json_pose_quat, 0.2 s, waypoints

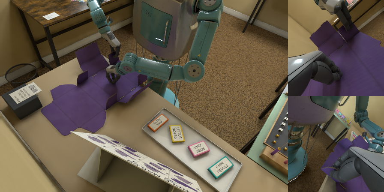R 302 -135 55, 0 0 -100, 3 100 0, 0, tips 15 39 124, 21 52 126, 5 54 125. L 428 -4 16, 0 -1 -100, -17 99 -1, 0, tips 13 -45 123, 22 -47 124, 4 -49 124. Base. Camera 924 574 790, -52 -39 -76, -66 74 8
{"right": {"position": [0.302, -0.135, 0.055], "rotation": [0.001, 0.013, 1.000, -0.002], "gripper": 0.000, "thumb": [0.015, 0.039, 0.124], "index": [0.021, 0.052, 0.126], "middle": [0.005, 0.054, 0.125]}, "left": {"position": [0.428, -0.004, 0.016], "rotation": [0.001, -0.085, 0.996, -0.004], "gripper": 0.000, "thumb": [0.013, -0.045, 0.123], "index": [0.022, -0.047, 0.124], "middle": [0.004, -0.049, 0.124]}, "base": [0.000, 0.000, 0.000]}

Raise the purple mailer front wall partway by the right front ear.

{"right": {"position": [0.303, -0.136, 0.054], "rotation": [0.001, 0.013, 1.000, -0.001], "thumb": [0.016, 0.052, 0.120], "index": [0.020, 0.043, 0.122], "middle": [0.005, 0.051, 0.124]}, "left": {"position": [0.427, -0.002, 0.001], "rotation": [-0.002, -0.084, 0.996, 0.002], "thumb": [0.019, -0.070, 0.109], "index": [0.020, -0.032, 0.116], "middle": [0.005, -0.042, 0.120]}}
